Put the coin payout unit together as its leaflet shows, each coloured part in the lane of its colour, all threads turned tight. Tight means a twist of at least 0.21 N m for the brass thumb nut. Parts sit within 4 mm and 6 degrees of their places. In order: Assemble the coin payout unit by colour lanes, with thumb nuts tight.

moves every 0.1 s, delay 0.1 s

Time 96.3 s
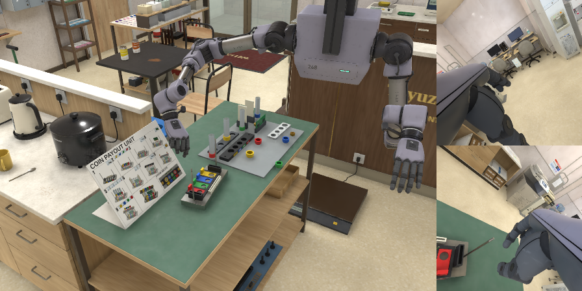C532 R454708579491598484559492419014t515526624i522566625m505543574r489540566l473538560e479635673 L629680489483594471536534587096t515512623i526395624m505394625r484394622l460398603e670696581

B470526454
B465532446
B460536439
B456541431
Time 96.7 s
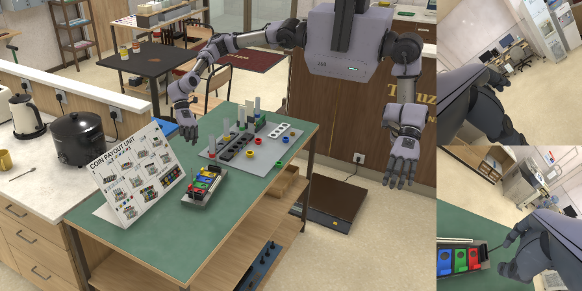C532 R464708605489598485548492413014t515526624i522566625m505543574r489540566l473538560e499635694 L626680494480594473546533582096t515512623i526395624m505394625r484394622l460398603e677696580

B452544426
B449548421
B448549418
B447552414
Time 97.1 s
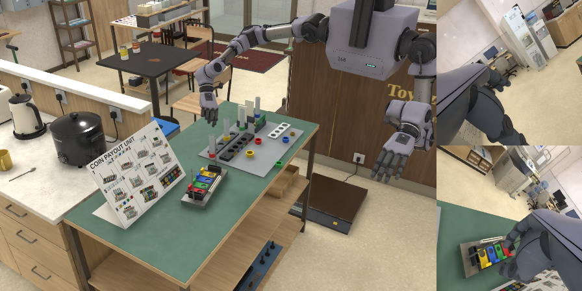C532 R487708645486598487529492405014t515526624i522566625m505543574r489540566l473538560e540635725 L623680503475594478562533571096t515512623i526395624m505394625r484394622l460398603e691696576

B447551416
B447551416
B449548419
B452545424
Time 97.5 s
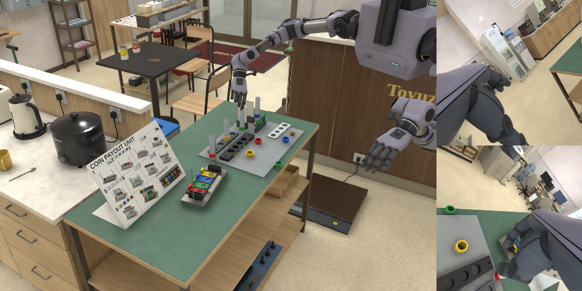C532 R524708685483598491505492400014t515526624i522566625m505543574r489540566l473538560e594635749 L621680514470594485578533554096t515512623i526395624m505394625r484394622l460398603e705696569

B456541431
B460537437
B465532445
B470526455
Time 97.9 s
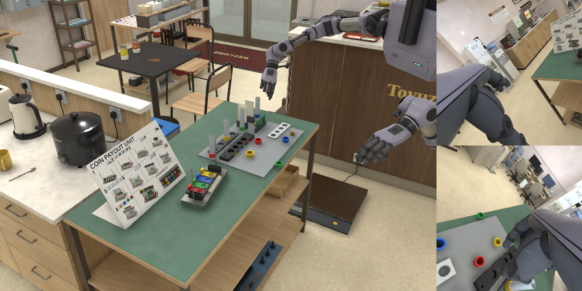C532 R561708710482598495485492402014t515526624i522566625m505543574r489540566l473538560e644635759 L622680523468594491587533537096t515512623i526395624m505394625r484394622l460398603e715696560

B476520465
B483514475
B491508485
hold
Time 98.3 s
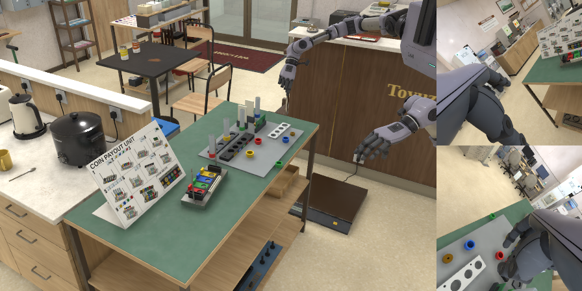C532 R583708720481598497474492404014t515526624i522566625m505543574r489540566l473538560e670635760 L624680528467594495590533527096t515512623i526395624m505394625r484394622l460398603e720696554

hold
hold
hold
hold
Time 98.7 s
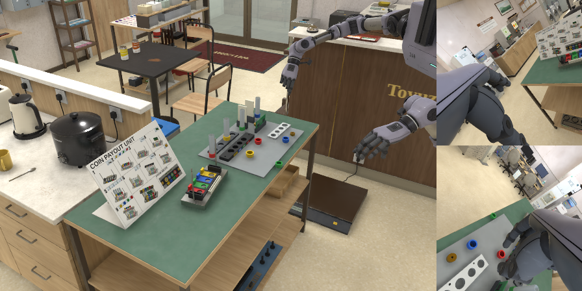C532 R584708721481598497473492404014t515526624i522566625m505543574r489540566l473538560e672635760 L623680528467594495590533526096t515512623i526395624m505394625r484394622l460398603e720696553

R498506500501505501500
R495513500502510502500
R493519499502514503500
R491522498502517505500
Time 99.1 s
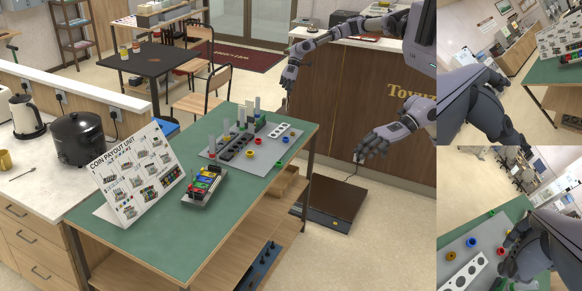C532 R584710721480598500467493406014t515526624i522566625m505543574r489540566l473538560e674637760 L623680528467594495591533526096t515512623i526395624m505394625r484394622l460398603e720696553

R491524498503519505500
R491526498503519505500
R490528498503520506500
R490533499503520506500
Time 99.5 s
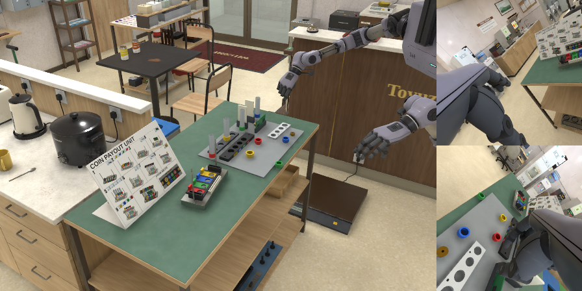C532 R580720721476597509445494417014t515526624i522566625m505543574r489540566l473538560e680653754 L623680528467594495591533526096t515512623i526395624m505394625r484394622l460398603e720696553

R491543499503518505500
R493552498503514504500
R496550498502508503500
R498544499502504501500
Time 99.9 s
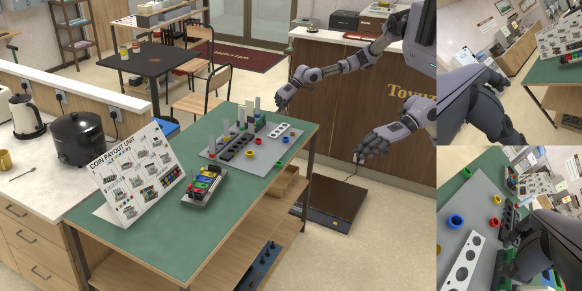C532 R576736721473595518427492432014t515526624i522566625m505543574r489540566l473538560e685676737 L623680528467594495591533526096t515512623i526395624m505394625r484394622l460398603e720696554

R499530501
R500519500
R501509500
hold
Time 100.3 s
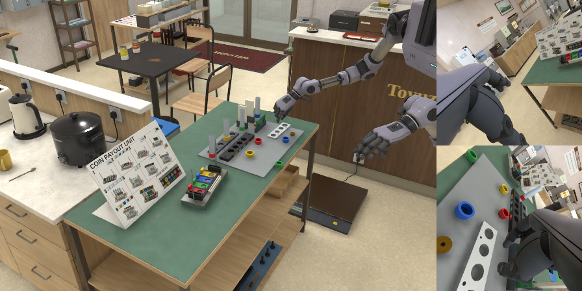C532 R576750721473594520425492435014t515526624i522566625m505543574r489540566l473538560e683683727 L623680528467594495591533526096t515512623i526395624m505394625r484394622l460398603e720696553

hold
hold
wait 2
R499500500
hold
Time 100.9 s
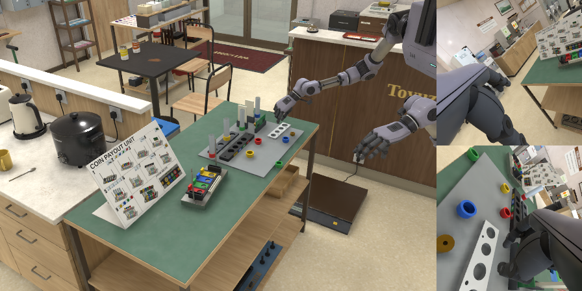C532 R576751721473594520425492435014t515526624i522566625m505543574r489540566l473538560e683683727 L623680528467594495591533526096t515512623i526395624m505394625r484394622l460398603e720696553

hold
hold
R500508499500501501500
R500517499
R501524499
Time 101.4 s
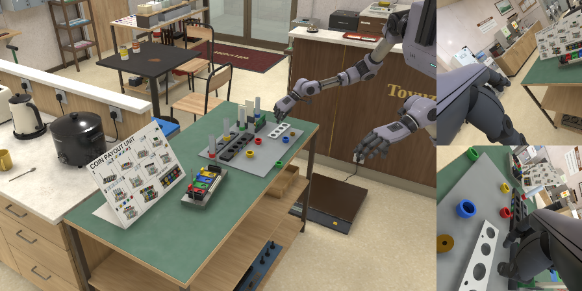C532 R576751721473594520425492435014t515526624i522566625m505543574r489540566l473538560e683684726 L623680528467594495591533526096t515512623i526395624m505394625r484394622l460398603e720696553

R501525500
R500523500
R500518500
R500513500
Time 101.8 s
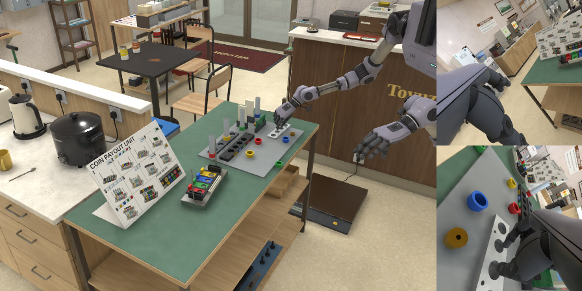C532 R576760721472594521424492435014t515526624i522566625m505543574r489540566l473538560e680686721 L623680528467594495591533526096t515512623i526395624m505394625r484394622l460398603e720696553

R500508501
R500504500
hold
hold
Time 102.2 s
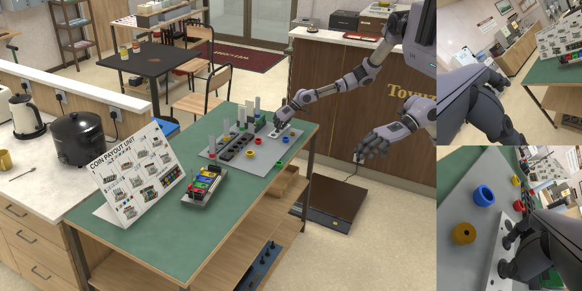C532 R576765721472594521424492435014t515526624i522566625m505543574r489540566l473538560e679687719 L623680528467594495591533526096t515512623i526395624m505394625r484394622l460398603e720696553

hold
Rt500504500i500497500
Rt500506500i499496500
Ri499496500
Rt500505500i499495500
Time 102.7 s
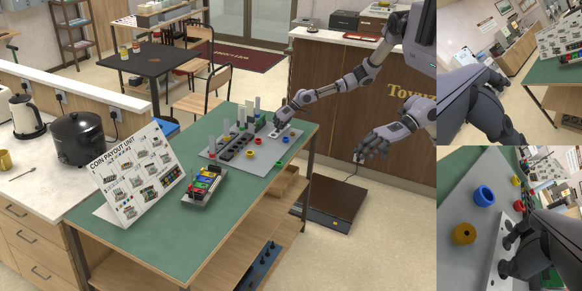C532 R576765721472594521424492435008t515531624i522563625m505543574r489540566l473538560e679687719 L623680528467594495591533526096t515512623i526395624m505394625r484394622l460398603e720696553

Rt500504500i499495500
Rt500502500i499495500
Rt501504499i500496499
Rt501511496i499490496m500500498r500500498l500500498
Rt502518494i499484493m500500497r500500497
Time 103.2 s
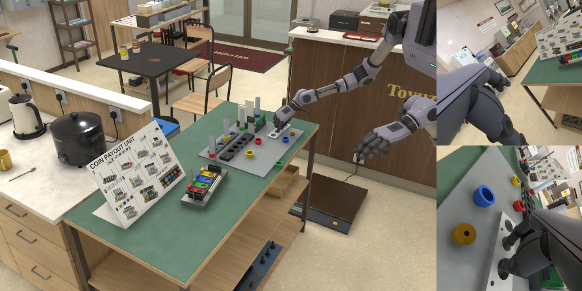C532 R576765721472594521424492435003t515533625i522559626m505543574r489540566l473538560e679687719 L623680528467594495591533526096t515512623i526395624m505394625r484394622l460398603e720696553

Rt502518493i498483492m500500497r500500497l500500497
R500493500t503519494i499482493m500500497r500500497
R500479500m500500497r500500497l500500498
R499464500m500500497r500500497l500500498
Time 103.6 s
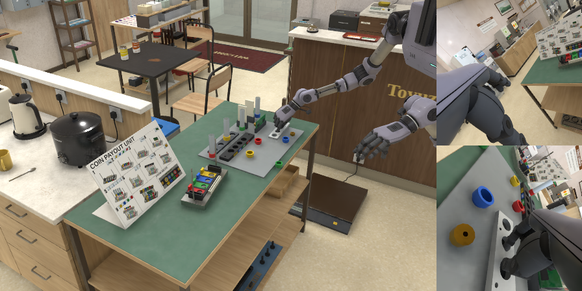C532 R576763721472594521424492435001t513535624i521558625m505544570r489540562l473538556e679687719 L623680528467594495591533526096t515512623i526395624m505394625r484394622l460398603e720696553

R496452500t505517494m500500497r500500497l500500498
R494446499499501500500
R491443499i499482492m500500497r500501497l500501498
R488442498500502500500
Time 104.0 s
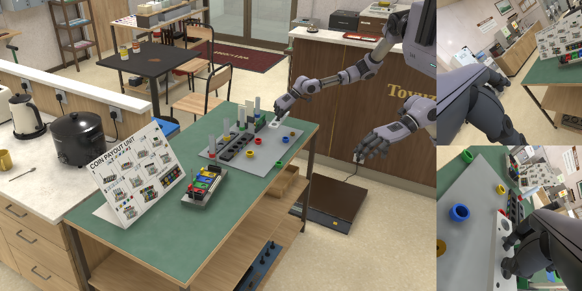C532 R574744720472594520424491436001t513535624i521559626m505544567r489540559l473538554e683683728 L623680528467594495591533526096t515512623i526395624m505394625r484394622l460398603e720696553

R484443497500502500500t506517494m500500497l500501498
R481444495500503500500m500501498r500501499l500501498
R479446495500503500500
R479451495500503500500
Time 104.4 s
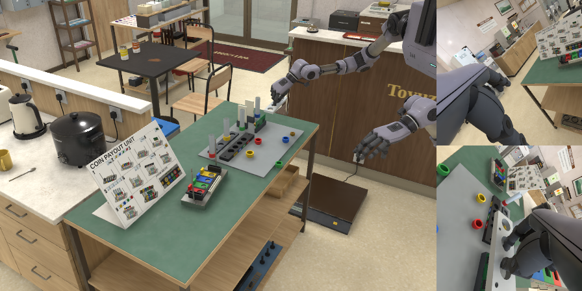C532 R568721719473594522421492439001t513535624i521558625m505544563r488541556l472539551e680675736 L623680528467594495591533526096t515512623i526395624m505394625r484394622l460398603e720696553

R481458496500503500500m500501499r500501499l500501499
R487472497
R494486498
R499497500
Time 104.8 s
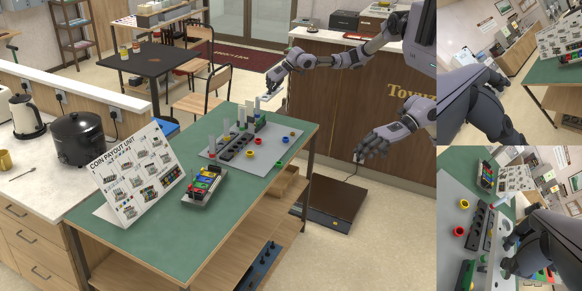C532 R561705718474594523419491441002t513535624i521558625m505545562r488543555l472540550e672672737 L623680528467594495591534526096t515512623i526395624m505394625r484394622l460398603e720696553

hold
hold
B503501503
B512503511
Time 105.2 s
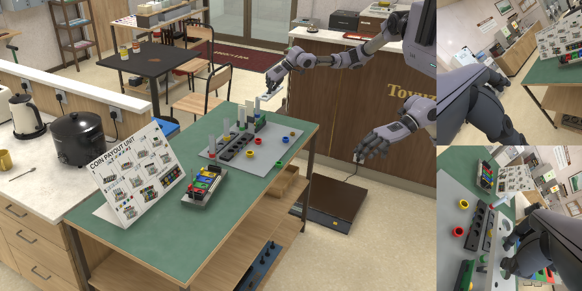C532 R561705718474594523419492441002t513535624i521558625m505545562r488543555l472540550e671672737 L623680528467594495591533526096t515512623i526395624m505394625r484394622l460398603e720696553

R499500499 B524506522
B537510533
B548514543
B557517552
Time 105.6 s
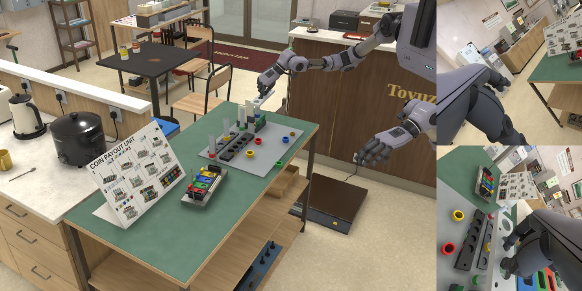C532 R546706701472594521424492436002t513535624i521558625m505545562r488543555l472540550e658672730 L621680516467594493588533533096t515512623i526395624m505394625r484394622l460398603e716696549

B561518557
B564519560
B564520560
Rt506518493 B561519557
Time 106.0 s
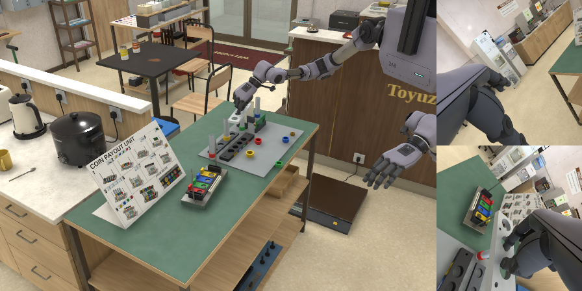C532 R518706664470594517434492426002t513535624i521558625m505545562r488543555l472540550e621672705 L618680492468594488583533545096t515512623i526395624m505394625r484394622l460398603e708696536

B554517550
B546514543
B536510533
B524506522
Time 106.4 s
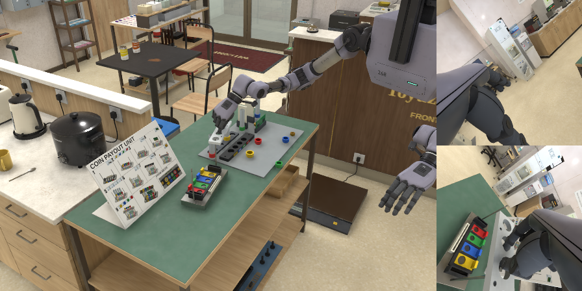C532 R493705616467594512446492416002t514535624i521559625m505545562r488543555l472540550e591672677 L619680462470594483575534557096t515512623i526395624m505394625r484394622l460398603e701696522

B511503511
hold
hold
hold
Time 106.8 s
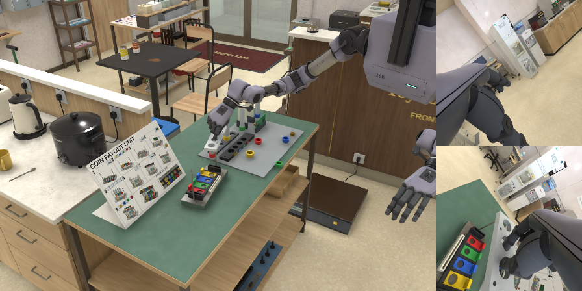C532 R490706608467594511449492415002t514535624i521559625m505545562r488543555l472540550e583672668 L621680458471594483573533560096t515512623i526395624m505394625r484394622l460398603e700696518

hold
hold
hold
R490504495499504500500
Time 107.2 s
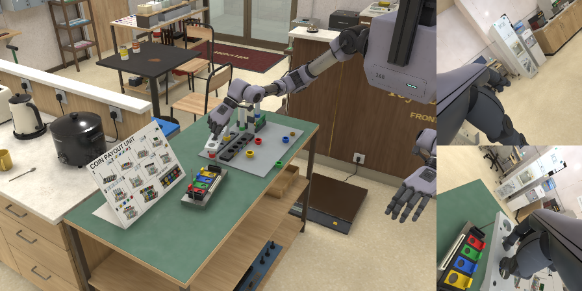C532 R490705608467594510449492415002t514535624i521559625m505545562r488543555l472540550e583672669 L621680458471594482573533559096t515512623i526395624m505394625r484394622l460398603e700696519

R480511489498508500500
R475524485497510500500
R477537486497509501500
R483549488498508501500
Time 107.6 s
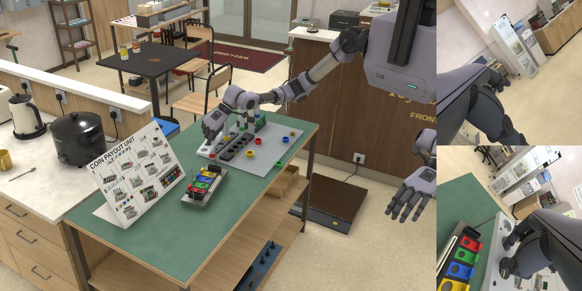C532 R483710604468594511442489419002t515535624i521558625m505545562r488543555l472540550e582678657 L621680457471594482573534559096t515512623i526395624m505394625r484394622l460398603e700696519

R488554490499505501500
R493556492500503501500
R495554495500502501500
R498547496
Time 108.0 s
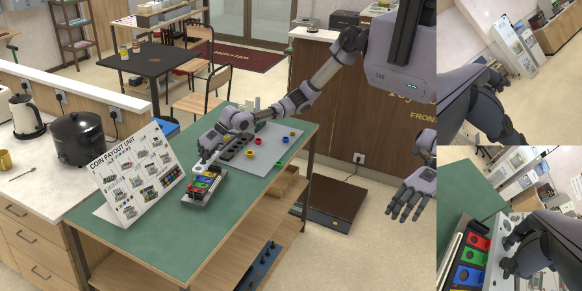C532 R477734600469594511435487425002t515535624i521558625m505545562r488543555l472540550e583684641 L621680458471594482573533559096t515512623i526395624m505394625r484394622l460398603e700696519

R499539498
R500527498
R500516499
R500508500
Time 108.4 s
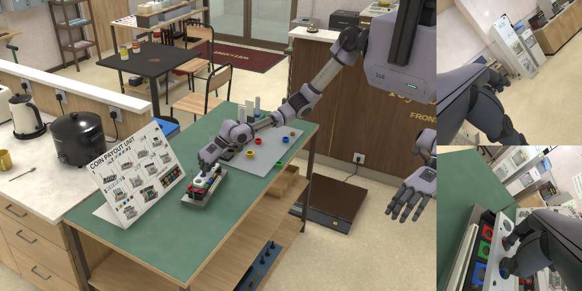C532 R477747599468594511435487425002t515535624i521558625m505545562r488543555l472540550e582685633 L621680458471594482573533559096t515512623i526395624m505394625r484394622l460398603e700696519

hold
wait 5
R500500501
hold
hold
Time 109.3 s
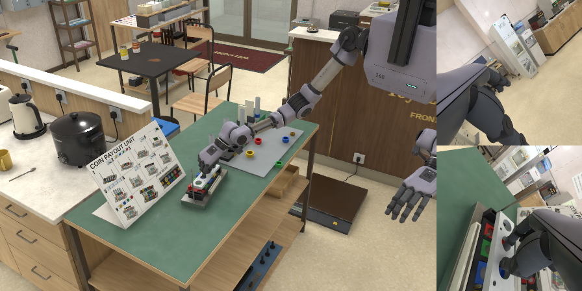C532 R477749599468594511435487425002t515535624i521558625m505545562r488543555l472540550e582685632 L621680458471594482573533559096t515512623i526395624m505394625r484394622l460398603e700696519

hold
R499504499500499500500
R499508499500497500500
R499509499500496500500
R499506500500497500500
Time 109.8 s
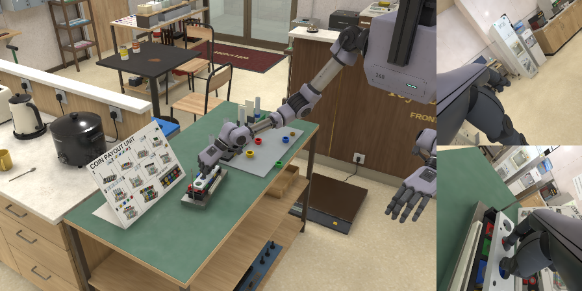C532 R477751599468594511436487424002t515535624i521558625m505545562r488543555l472540550e581684631 L621680458471594482573533559096t515512623i526395624m505394625r484394622l460398603e700696519

R500504500500498500500
hold
hold
hold
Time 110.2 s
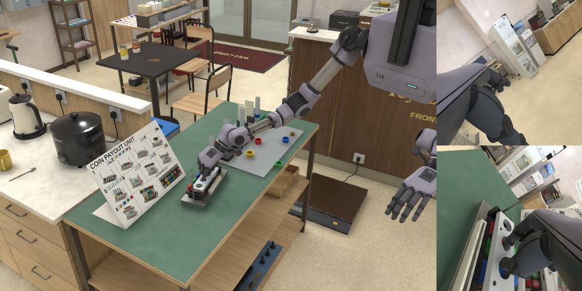C532 R476753599468594510439487422002t515535624i521558625m505545562r488543555l472540550e580683631 L621680458471594482573533559096t515512623i526395624m505394625r484394622l460398603e700696519

hold
R500501500
hold
R499502500500499499500
R499502500
R499501501
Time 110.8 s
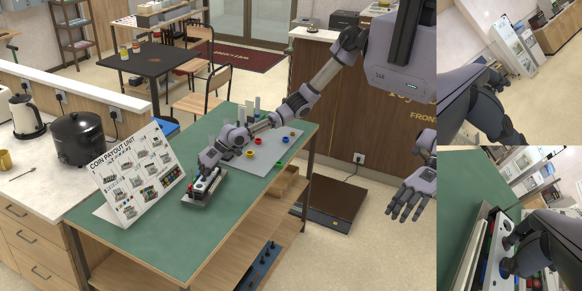C532 R476753599468594510439487422002t515535624i521558625m505545562r488543555l472540550e579683630 L621680458471594482573533559096t515512623i526395624m505394625r484394622l460398603e700696519

R500501500t505517494i498481491
R500502500
R500502500
R500503500
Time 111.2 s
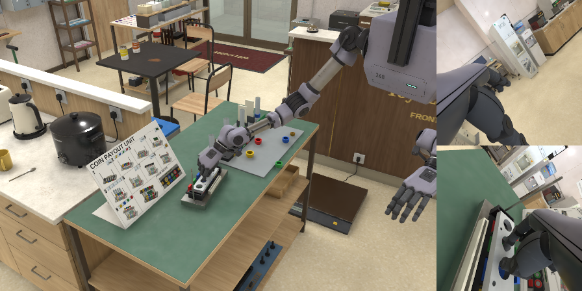C532 R476754599468594510439488421002t515534624i521558625m505545562r488543555l472540550e579683630 L621680458471594482573533559096t515512623i526395624m505394625r484394622l460398603e700696519

R501505500
R500506500
R500506500
R500505500
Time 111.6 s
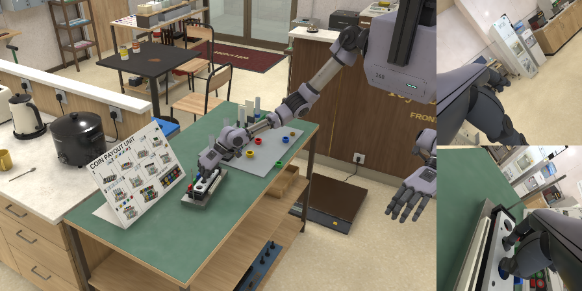C532 R476756599468594510439488421003t515534624i521558625m505545562r488543555l472540550e578682629 L621680458471594482573533559096t515512623i526395624m505394625r484394622l460398603e700696519

R500506500
hold
hold
R501500501
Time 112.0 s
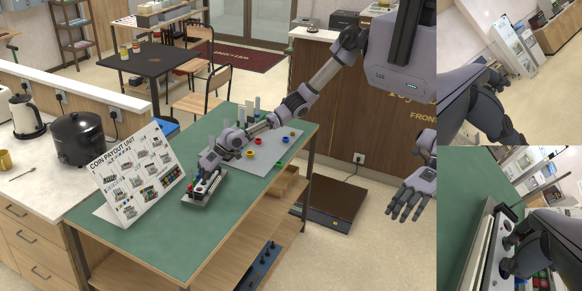C532 R476758599468594510439488421003t515534624i521558625m505545562r488543555l472540550e577682628 L621680458471594482573533559096t515512623i526395624m505394625r484394622l460398603e700696519

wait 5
Rt502510497i499490496
Rt500501500i500499500
Rt500499500i500501500
hold
Rt501499500
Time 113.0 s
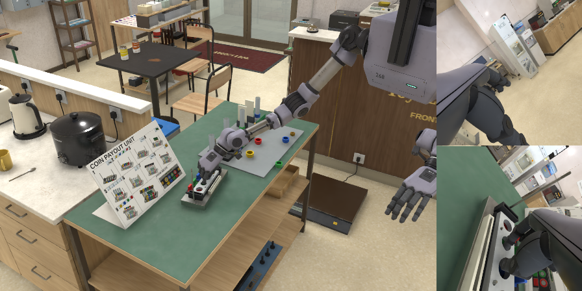C532 R476758599468594510439488421005t514533624i522561626m505545562r488543555l472540550e577682628 L621680458471594482573533559096t515512623i526395624m505394625r484394622l460398603e700696519

Rt501499500i500500499
Rt500495500i500504500
Rt500493500i501507500m500499505r500498505l500498504
Rm500499506r500499505l501498506
Ri500503500m500500506r500499505l501498507
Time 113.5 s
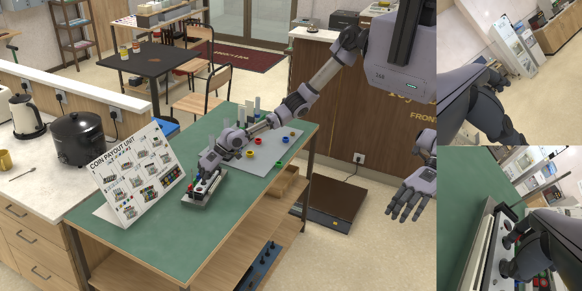C532 R476758599468594510439488421011t515529624i522565625m505545564r488542557l472540551e577682628 L621680458471594482573533559096t515512623i526395624m505394625r484394622l460398603e700696519

Rm500500506r500499506
Rm500499505l500500503
Rm500499504
Rr500500502
